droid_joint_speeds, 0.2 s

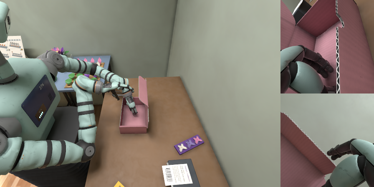R joints 50 -6 -54 113 11 -137 103, 429 82 258, 63 -4 -78, 78 -5 63, 81, tips 13 -10 103, 18 89 104, 4 90 105. L joints 31 49 -38 105 79 -63 -3, 458 166 15, 9 1 -100, -48 88 -3, 26, tips 13 -20 104, 18 -59 105, 3 -58 105. Torso joints 273. Base. Camera 477 -419 725, 4 73 -68, 100 -7 -1

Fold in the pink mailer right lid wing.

[-0.29, 0.98, 0.19, 0.85, 0.97, 0.36, 0.39, 0.00, 0.000, 0.000, 0.000, 0.000, 0.000, 0.000, 0.000, 0.000, 0.000, 0.03, -0.01, -0.02, 0.03, -0.07, -0.08, 0.21, 0.62, 0.000, 0.000, 0.000, 0.000, 0.000, 0.000, 0.000, 0.000, 0.000, -0.001, 0.000, 0.000, 0.00]
